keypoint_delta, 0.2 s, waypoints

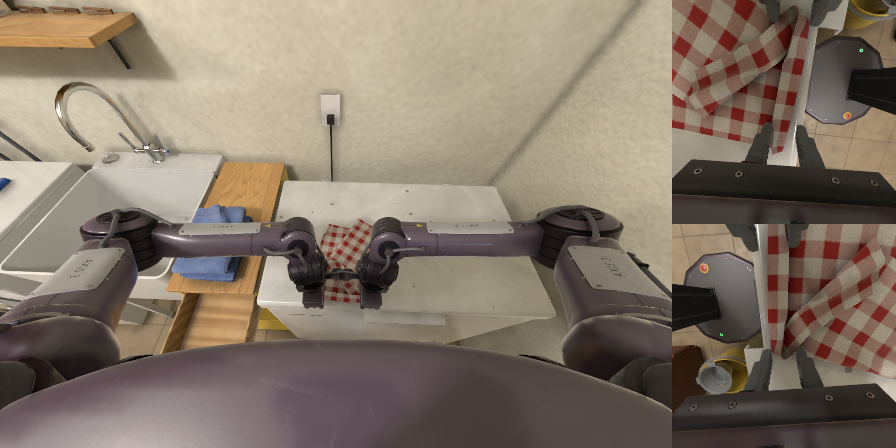R 81 660 192, -5 100 2, 2 -2 100, 30. L -48 663 194, 7 100 2, -2 2 -100, 30. Base. Head 0 56. Camera 1542, 0 83 56, 100 0 0

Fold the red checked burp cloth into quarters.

R500478503500499500500499500 L500475503501500500501500500 B500500500
